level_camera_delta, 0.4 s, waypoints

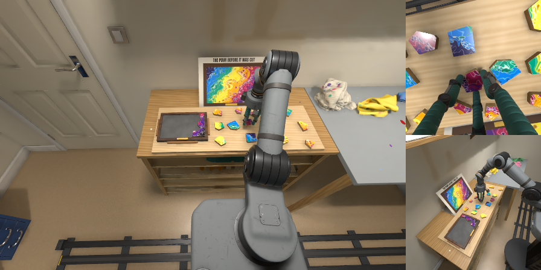R 260 746 624, 0 100 -1, -85 0 -53, 44. Base. Camera 814, 0 82 58, 100 0 0

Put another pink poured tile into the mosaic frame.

R429477493499528500495 B500499500
